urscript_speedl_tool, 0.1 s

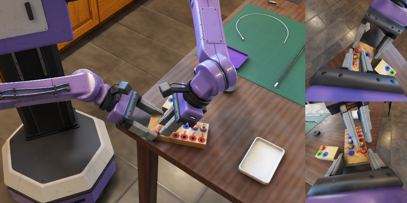R 12 743 587, 85 50 -19, -22 0 -98, 69. L 41 714 556, -50 86 -3, -6 0 100, 22. Camera 1564, 1 74 67, 100 -1 0

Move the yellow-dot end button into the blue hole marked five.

speedl(in_tool([0.000, 0.000, 0.000, 0.00, 0.00, 0.00]), a=5) # right
rq_move(95) # right
speedl(in_tool([-0.010, -0.001, 0.021, 0.00, 0.00, 0.00]), a=5) # left
rq_move(194) # left
